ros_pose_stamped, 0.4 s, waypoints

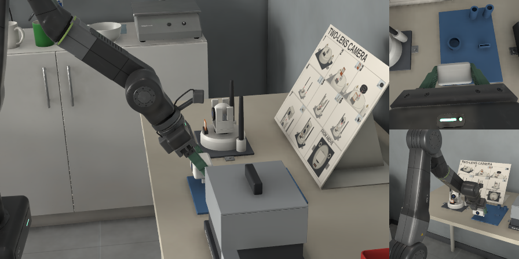R 602 -38 53, 56 3 -83, 6 -100 0, 69. Camera 493 -1344 698, 6 92 -39, 100 -8 -3
pose: {position: {x: 0.6020, y: -0.0381, z: 0.0526}, orientation: {x: -0.956, y: -0.030, z: -0.293, w: 0.008}}
gripper: {position: 0.0693}

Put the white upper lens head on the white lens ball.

pose: {position: {x: 0.6150, y: 0.0852, z: 0.1485}, orientation: {x: -0.955, y: -0.029, z: -0.294, w: 0.010}}
gripper: {position: 0.0592}
